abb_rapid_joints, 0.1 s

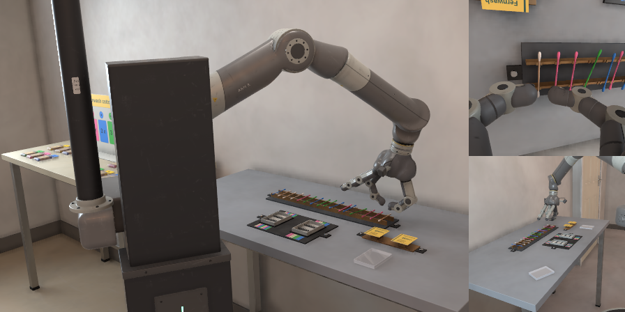R joints 91 57 1 69 -7 74 -148, 112 -653 57, 22 12 -97, 85 47 26, 11, tips 0 -23 158, 30 123 158, 0 11 159, -30 121 161. Torso joints 755. Base. Camera -1118 135 580, 93 -26 -24, -28 -96 -5
MoveAbsJ [91.2,56.5,0.6,69.0,-6.7,73.8,-147.6], vmax, fine, tool0;
g_MoveTo 11.3;
Set_thumb [0.0,-23.2,157.8];
Set_index [30.3,123.3,158.3];
Set_middle [0.0,11.4,159.2];
Set_ring [-30.3,120.7,160.6];
Set_torso [754.8];
Set_base [0.0,0.0,0.0];

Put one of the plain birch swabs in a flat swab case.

MoveAbsJ [91.2,57.3,0.7,69.0,-6.3,72.7,-147.4], vmax, fine, tool0;
g_MoveTo 8.7;
Set_thumb [0.0,-17.2,157.8];
Set_index [30.3,125.1,157.1];
Set_middle [0.0,14.7,160.1];
Set_ring [-30.3,125.1,157.2];
Set_base [0.2,0.0,0.0];
